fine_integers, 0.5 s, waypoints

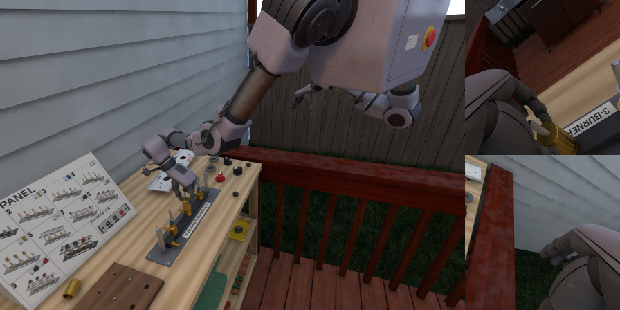R 400 -330 286, 0 0 -100, 100 0 0, 96, tips 15 -12 123, 26 105 124, 5 106 125, -16 106 122, -40 102 103. L 416 320 101, 0 0 -100, 85 53 0, 15, tips 15 -26 124, 22 -66 125, 5 -45 62, -12 -43 55, -28 -40 51. Base. Camera -262 617 686, 69 -54 -49, -63 -77 -4
39967,-32967,28575,-22158,-22218,40,9600,1502,-1206,12306,2592,10543,12443,500,10634,12532,-1610,10619,12174,-3972,10202,10318,41621,32009,10117,15237,27442,-60,1475,1513,-2585,12446,2216,-6591,12493,500,-4530,6245,-1183,-4339,5547,-2771,-3999,5087,0,0,0

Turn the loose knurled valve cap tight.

39943,-32998,28571,-22158,-22218,45,9600,1499,-1201,12307,2591,10539,12445,500,10631,12533,-1610,10615,12175,-3972,10200,10320,41741,32013,10114,10235,29681,-83,1960,1507,-2192,12455,2225,-6983,12491,500,-4448,6301,-1163,-4346,5544,-2750,-4007,5080,-6,18,1
